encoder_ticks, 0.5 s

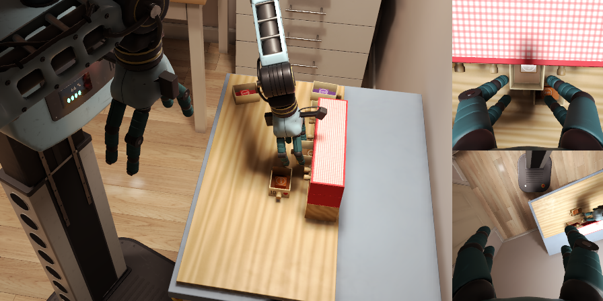R joints 132 37 -93 113 130 -98 -13, 336 -93 1312, 0 0 -100, 0 100 0, 112, tips 19 -66 131, 19 66 131, -19 66 131, -19 -66 131. L joints 58 77 -96 119 -133 59 -9, 386 336 899, 22 11 -97, 40 -92 -1, 58, tips 18 37 131, 19 -38 131, -19 -36 131, -19 36 131. Torso joints 830. Base. Camera 718 -492 1873, -36 56 -74, 85 53 -1
3547,2474,995,3330,3522,933,1903,112,19,-66,131,19,66,131,-19,66,131,-19,-66,131,2705,2920,956,3405,529,2724,1950,58,18,37,131,19,-38,131,-19,-36,131,-19,36,131,830,0,0,2048

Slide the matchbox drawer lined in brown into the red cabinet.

3546,2474,994,3329,3522,933,1903,112,19,-66,131,19,66,131,-19,66,131,-19,-66,131,2680,2913,948,3460,493,2748,2006,58,18,37,132,19,-37,131,-19,-37,131,-19,37,131,830,0,0,2048
